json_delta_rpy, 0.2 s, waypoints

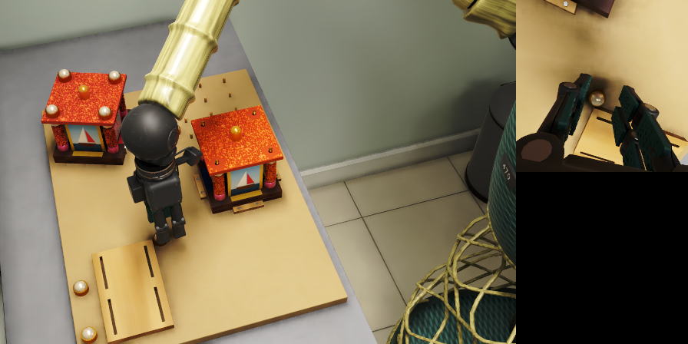R 772 -59 73, -1 0 -100, -30 96 0, 40. Camera 691 693 1077, -7 -64 -76, -99 11 0

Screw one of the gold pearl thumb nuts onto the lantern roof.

{"arm": {"position": {"x": 1.3, "y": -2.0, "z": -13.0}}}
